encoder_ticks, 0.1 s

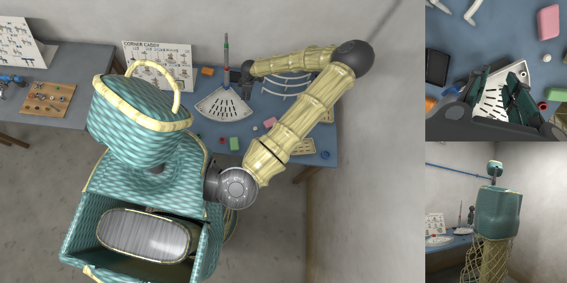R joints 111 33 38 112 93 47 -27, 665 -172 144, 2 1 -100, -99 -11 -2, 36. Torso joints 736. Base. Camera -58 -220 1297, 33 14 -94, 23 -97 -6
3315,2428,2481,3320,3106,2577,1739,36,736,0,0,2048

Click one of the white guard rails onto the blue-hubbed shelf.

3327,2479,2468,3288,3137,2594,1639,36,736,0,0,2048
